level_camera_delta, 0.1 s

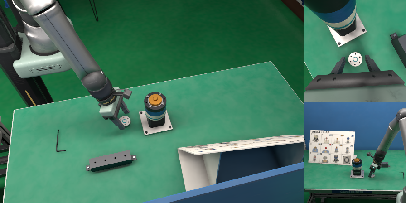R -120 798 533, 33 94 -6, -18 0 -98, 63. Camera 827, -1 79 61, 100 2 0

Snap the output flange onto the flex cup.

R499512501499500499500
